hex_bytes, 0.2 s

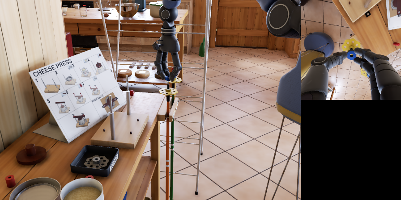R 73 451 1287, 1 100 0, -62 1 78, 18, tips 0 -22 176, 15 19 178, -15 19 178. Base. Camera 630, -1 40 91, 100 1 0

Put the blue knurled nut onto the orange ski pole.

8067FD836800800800FB6800800800800800800800800800800800800
